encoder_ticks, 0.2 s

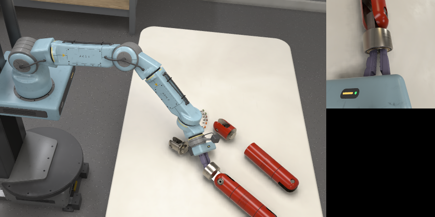R joints 2 75 -29 58 -69 29 -109, 794 -309 35, 43 -76 -48, -59 -64 49, 9. Torso joints 444. Base. Camera 627 -1206 1317, -1 67 -74, 99 8 6
2067,2901,1715,2708,1262,2375,808,9,444,0,0,2048

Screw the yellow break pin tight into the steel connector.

2072,2901,1710,2710,1263,2341,855,10,444,0,0,2048
